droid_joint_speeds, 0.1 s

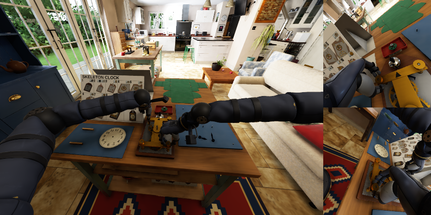R joints 110 34 -114 116 97 -35 4, 438 -7 82, 0 0 -100, 27 96 0, 16, tips 13 31 124, 24 63 125, 6 61 125, -10 42 57, -22 41 51. L joints 87 32 -87 98 52 -83 78, 612 113 83, 0 -1 -100, -98 -18 0, 29, tips 15 -25 125, 24 -68 125, 6 -69 126, -10 -40 66, -22 -39 60. Torso joints 576. Base. Camera 137 5 509, 80 5 -60, 6 -100 0

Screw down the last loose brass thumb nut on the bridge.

[-0.26, 0.03, 0.36, 0.34, -1.56, -0.75, 2.35, 0.99, 0.000, 0.000, 0.000, 0.000, 0.000, 0.000, 0.000, 0.000, 0.000, 0.004, 0.017, -0.008, 0.000, 0.000, 0.000, -0.03, -0.51, 0.01, -0.47, -0.05, -1.00, 1.33, 0.69, 0.000, 0.000, 0.000, 0.000, 0.000, 0.000, 0.000, 0.000, 0.000, 0.000, 0.000, 0.000, 0.000, 0.000, 0.000, 0.011, 0.000, 0.000, 0.00]
